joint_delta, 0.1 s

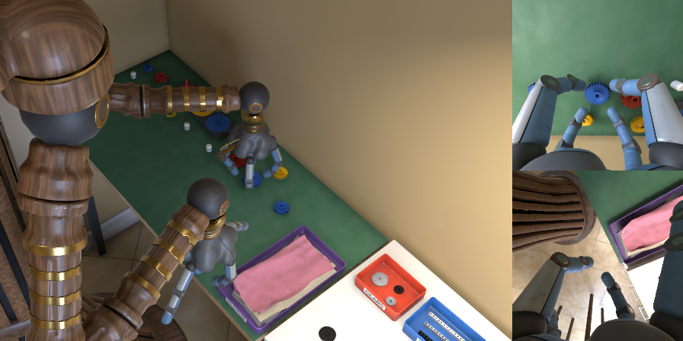R joints -53 -37 27 135 19 -99 91, 299 -214 974, -1 5 -100, 54 -84 -5, 28, tips 0 -24 179, 146 0 157, 0 24 179, -146 0 158. L joints 34 9 -52 82 7 -88 -11, 569 147 822, -1 0 -100, -88 48 0, 66, tips 0 44 178, 42 0 178, 0 -42 178, -42 0 178. Torso joints 623. Base. Camera 21 -1018 2297, 29 59 -75, 91 -41 3

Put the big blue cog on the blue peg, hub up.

Rt500500500i500500500m500500500r500500500 L498502501491502507501494t500499500i499500500m500502499r502500499 B500500500
